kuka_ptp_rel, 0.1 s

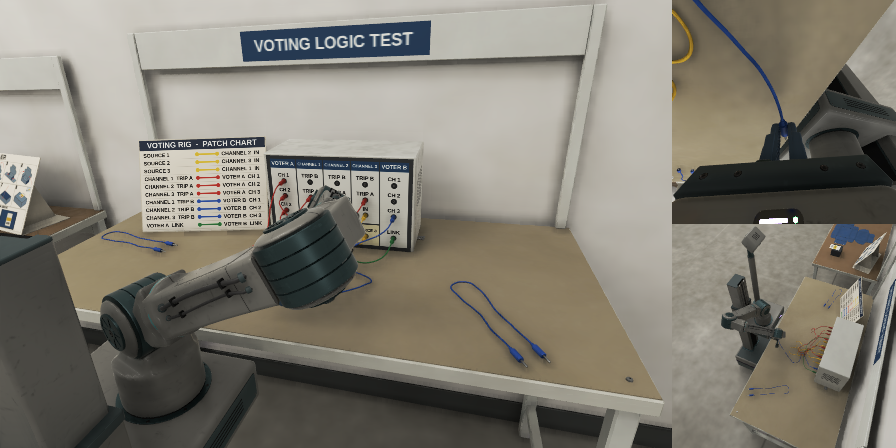R joints -71 -62 -85 130 -34 80 -101, 276 -144 63, -20 46 -86, -92 -40 0, 11. Torso joints 453. Base. Camera -413 -493 544, 88 28 -39, 29 -96 -4

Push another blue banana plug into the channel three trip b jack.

PTP_REL {A1 0.46, A2 1.47, A3 0.23, A4 -2.07, A5 1.79, A6 -1.80, A7 3.58}
GRIP(0.3)
